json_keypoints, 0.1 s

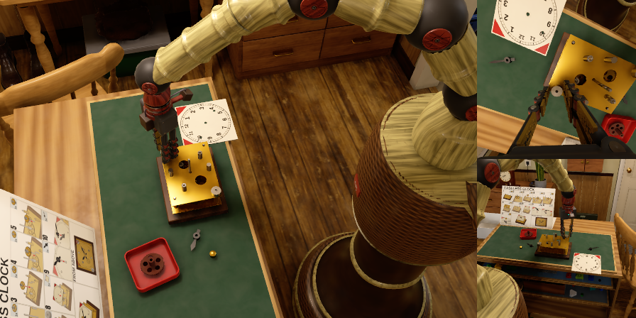R 719 -78 108, 0 1 -100, -63 78 0, 32. Base. Camera 556 718 1220, -3 -57 -82, -100 1 3
{"arm": {"points": [718.4, -78.7, 228.1, 735.0, -98.1, 108.0, 702.3, -57.5, 108.2]}, "base": [0.0, 0.0, 0.000]}

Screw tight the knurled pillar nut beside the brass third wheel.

{"arm": {"points": [718.5, -77.6, 227.3, 743.5, -86.5, 107.3, 694.8, -67.7, 107.2]}, "base": [0.0, -0.1, 0.000]}
